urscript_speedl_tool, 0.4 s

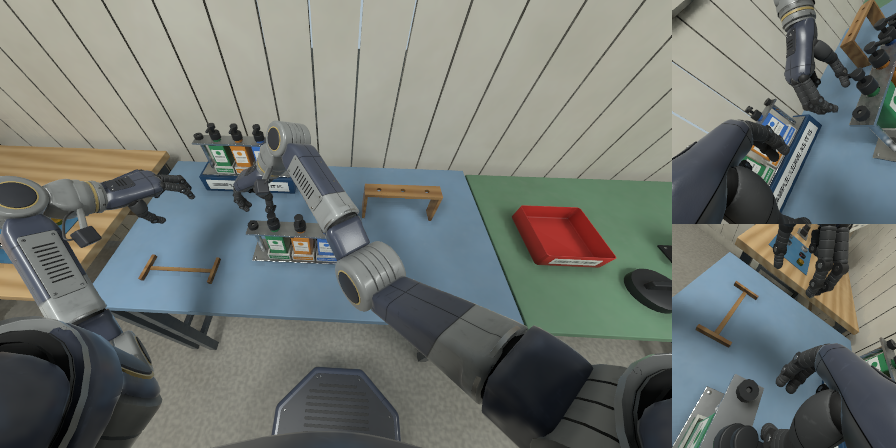R -206 487 426, 0 100 0, -98 0 18, 42, tips 17 20 124, 23 77 125, 7 78 125, -10 40 66, -21 39 59. L -386 437 385, 9 94 33, -65 31 -69, 70, tips 15 -4 124, 24 -89 126, 6 -89 125, -10 -40 66, -21 -39 60. Base. Camera 662, 0 80 60, 100 0 0

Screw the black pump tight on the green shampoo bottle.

speedl(in_tool([0.043, -0.082, 0.001, -0.02, 0.00, -0.21]), a=5) # right
rq_move(133) # right
set_thumb([-0.005, -0.006, 0.001]) # right
set_index([0.000, 0.000, 0.000]) # right
set_middle([0.000, 0.000, 0.000]) # right
set_ring([0.000, 0.000, 0.000]) # right
set_little([0.000, 0.000, 0.000]) # right
speedl(in_tool([0.000, 0.000, 0.000, 0.00, 0.00, 0.00]), a=5) # left
rq_move(68) # left
set_thumb([0.000, 0.000, 0.000]) # left
set_index([0.000, 0.000, 0.000]) # left
set_middle([0.000, 0.000, 0.000]) # left
set_ring([0.000, 0.000, 0.000]) # left
set_little([0.000, 0.000, 0.000]) # left
set_base([0.000, 0.000, 0.000])
